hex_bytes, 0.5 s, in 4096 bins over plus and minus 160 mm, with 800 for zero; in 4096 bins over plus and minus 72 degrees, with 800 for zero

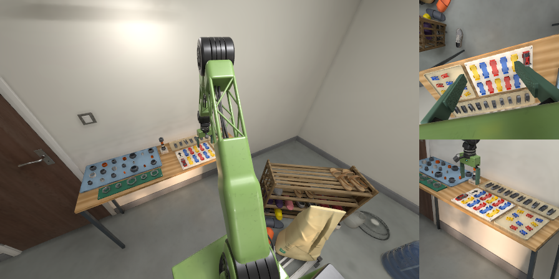R -35 696 852, 0 100 0, -89 0 -45, 104. Base. Camera 930, 0 61 79, 100 0 0

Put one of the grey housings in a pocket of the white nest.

2B299A8CA8057F982C972800800800
